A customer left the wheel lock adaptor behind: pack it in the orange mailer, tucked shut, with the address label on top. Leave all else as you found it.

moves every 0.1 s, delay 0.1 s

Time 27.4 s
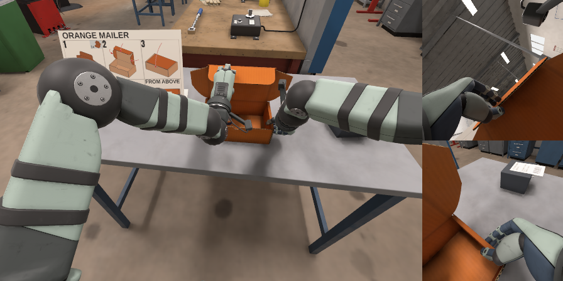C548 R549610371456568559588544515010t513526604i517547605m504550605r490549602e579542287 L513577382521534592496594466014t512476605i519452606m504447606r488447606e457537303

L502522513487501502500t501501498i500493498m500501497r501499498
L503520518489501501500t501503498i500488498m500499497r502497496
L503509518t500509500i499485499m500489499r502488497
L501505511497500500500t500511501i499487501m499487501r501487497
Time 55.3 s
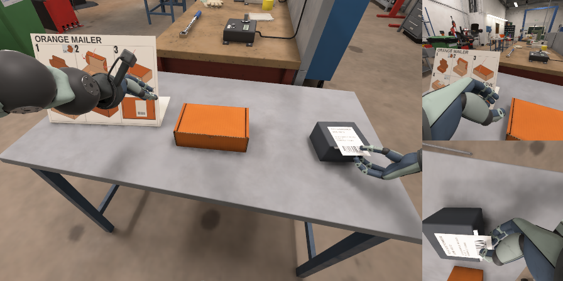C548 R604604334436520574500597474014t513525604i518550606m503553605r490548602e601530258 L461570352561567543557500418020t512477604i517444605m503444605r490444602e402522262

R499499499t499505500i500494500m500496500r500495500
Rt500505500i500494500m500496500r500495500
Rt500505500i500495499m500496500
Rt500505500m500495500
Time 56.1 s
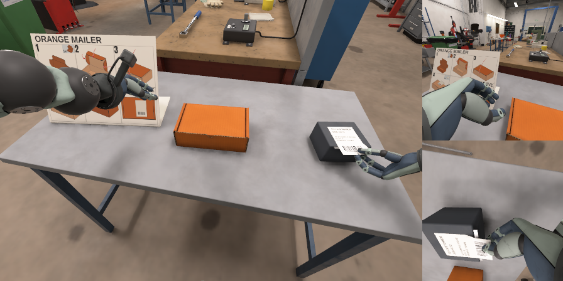C548 R604604334436520574500597474000t513532605i518542605m503545606r490541602e601530258 L461570352561567543557500418020t512477604i517444605m503444605r490444602e402522262

R500498500499500500500t501513495i499494498m500498498 L501501501
R500492500495500500500 L508507510497498498500e507503519
R500484502490500500500t502511496i500493498m501496499 L515513522493497495500e512508535
R499478505486499501500i500491497m501496498r500499500 L521520532490495493500e521509543
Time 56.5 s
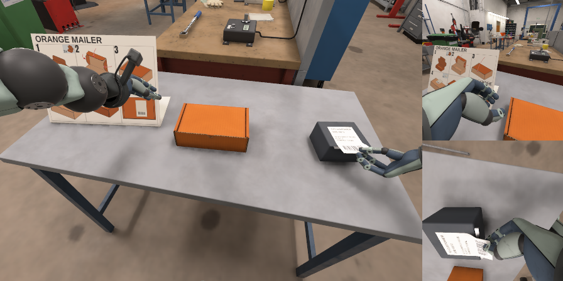C548 R604601335436526573500594467000t512535604i517542605m503545605r490539602e600529258 L465573357562567541559494419020t512477604i517444605m503444605r490444602e405523270

R499474507485499501500 L524523536489495493500
R500474508486500500500t502511496 L526524537489495493500
R500473508489500500500i498494497 L526523536489494492500
R499472509492500500500t501507497i498496498m500499499 L524521533490495492500
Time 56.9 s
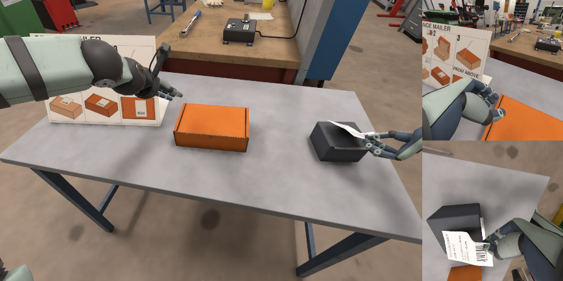C548 R604590338436540566500585448000t512534604i518541605m504544604r490538602e601530259 L476584373567566534564473428020t512477604i517444605m503444605r490444602e419526287

R500472510495500500500 L520519529491496494500
R499472509497499500500t503508498m500499500 L516514523493496495500
R497473508t503509497i500497499e501504503 L511510516496497496500
R490473507499500500500e496497502 L505505507498499498500
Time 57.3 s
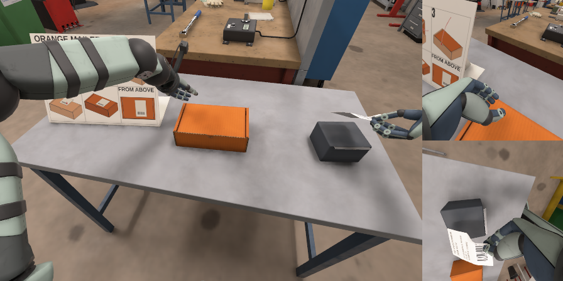C548 R603579342436544563500582443000t511533604i517540605m504544605r490538602e602533259 L484590384570565530565460435020t512477604i517444605m503444605r490444602e430532297

R479474507500501500500e492492502
R465482509500502500500 L498498499
R454491510500502500500
R448495511500502500500
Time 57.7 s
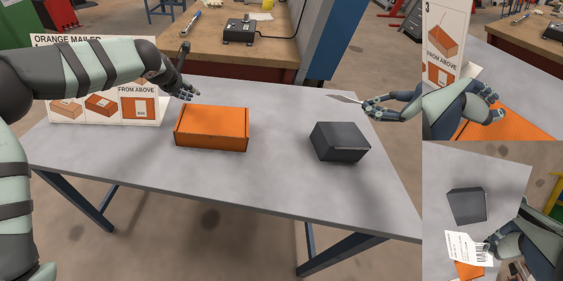C548 R590571347437544564498582442000t512534604i517541605m504544605r490538602e597527260 L485591385570565530565460435020t512477604i517444605m503444605r490444602e431533298

R448495511500502500500
R449496511500502500500
R449498511500502500500t504509497i500495498e485494508
R449501511500502500500e487497509
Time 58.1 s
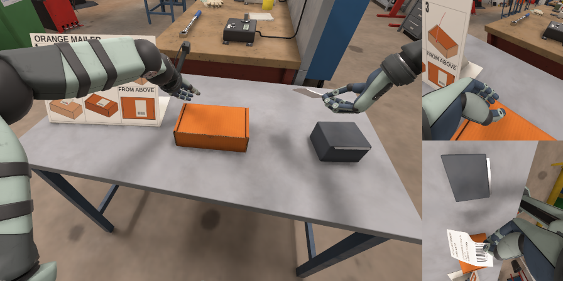C548 R567570353439544566496582442000t512534604i518541605m504544605r490538602e589522262 L485591385570565530565460435020t512477604i517444605m503444605r490444602e431533297

R450503510501502500500e486499512
R450505510501502500500e485502515
R450507511500502500500t504510497
R451510511500502500500i499495498
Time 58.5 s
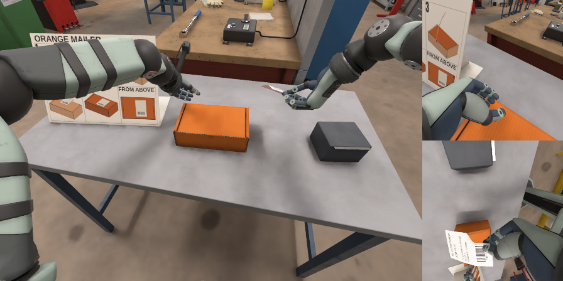C548 R545572358441543568494582443000t512534604i518540605m504544605r490538602e582522267 L485591385570565530565460435020t512477604i517444605m503444605r490444602e431533297

R451512511500502501500e483507521
R452514510500502501500t504511496e484511523
R454514510501502500500e481513523 L500500499
R457513509501502500500i499494498m500498499e480513521
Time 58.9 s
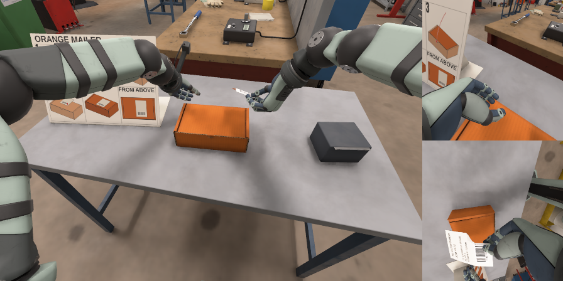C548 R523579363443542570491582443000t512534604i518540605m504544605r490538602e574526276 L485591385570565530565460435020t512477604i517444605m503444605r490444602e431533297

R462511508500502500500e480513520
R470509506t504511496e483512516
R479506504t504511496i499493497e487510512
R489503501e493506506
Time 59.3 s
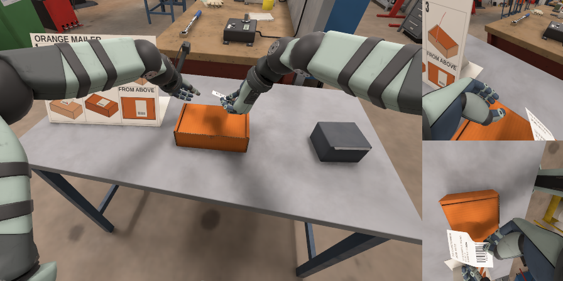C548 R509583367444543571490582443000t512534604i518541605m504544605r490538602e567530283 L485591385570565530565460435020t512477604i517444605m503444605r490444602e432533297

hold
hold
hold
hold
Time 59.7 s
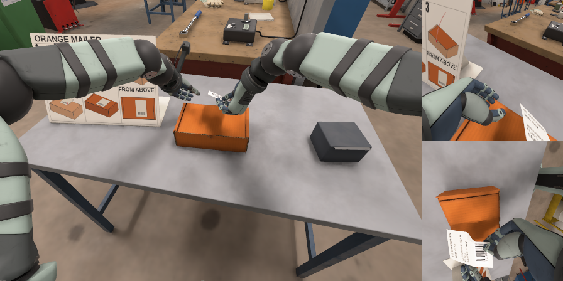C548 R508584367444542571490582443000t512534604i518541605m504544605r490538602e567530283 L485591385570565530565460435020t512477604i517444605m503444605r490444602e431533297

hold
R501499499
R502499499
hold
hold
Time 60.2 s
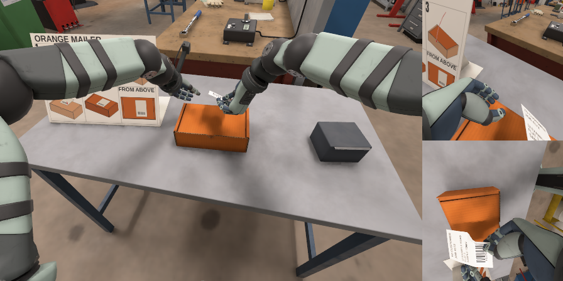C548 R509584367444542571490582443000t512534604i518541605m504544605r490538602e567530283 L485591385570565530565460435020t512477604i517444605m503444605r490444602e431533297

hold
R500503497500500496500 L509500498501501497500
R499507495500499492500 L518501496501502495500
R498511494499497488500 L521502496501502494500
R499514494499496485500t505511496i499491496 L522502496501502493500
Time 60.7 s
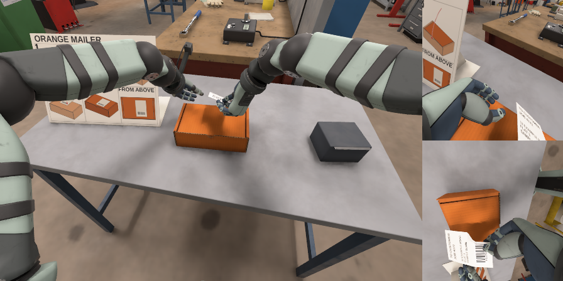C548 R509586366447547570497582443000t512534604i518541605m504544605r490538602e561529283 L490591384574561529562457434020t512477604i517444605m503444605r490444602e432534298

R499514494499496484500 L521502496501502493500
R499513494499497485500 L521503495501503493500
R499513494498497487500 L521503495502502494500
R499513494496497490500 L519503496502502496500
